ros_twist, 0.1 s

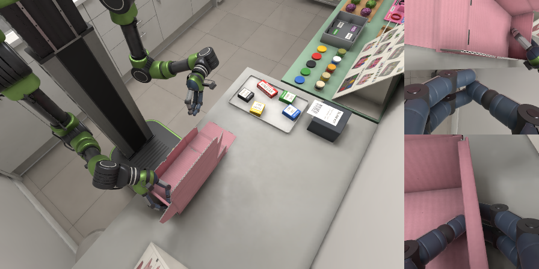R 572 -183 24, 73 -5 -68, 0 -100 7, 3, tips 0 -11 143, 12 9 147, -12 9 145. L 420 145 98, 34 -72 -60, 1 -64 77, 0, tips 0 3 141, 12 -5 146, -12 -5 145. Base. Camera 850 -193 844, -38 33 -87, 76 64 -9

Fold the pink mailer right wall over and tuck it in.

right_twist: {linear: {x: -0.001, y: 0.002, z: 0.018}, angular: {x: 0.02, y: 0.25, z: 0.09}}
right_gripper: {position: 0.000}
right_thumb: {thumb_x: 0.000, thumb_y: 0.000, thumb_z: 0.000}
right_index: {index_x: 0.000, index_y: 0.000, index_z: 0.000}
right_middle: {middle_x: 0.000, middle_y: 0.000, middle_z: 0.000}
left_twist: {linear: {x: -0.057, y: -0.022, z: 0.000}, angular: {x: 0.00, y: 0.00, z: 0.17}}
left_gripper: {position: 0.000}
left_thumb: {thumb_x: 0.000, thumb_y: -0.014, thumb_z: -0.018}
left_index: {index_x: 0.000, index_y: 0.019, index_z: -0.009}
left_middle: {middle_x: 0.000, middle_y: 0.009, middle_z: -0.010}
cmd_vel: {linear: {x: 0.000, y: 0.000}, angular: {z: 0.00}}
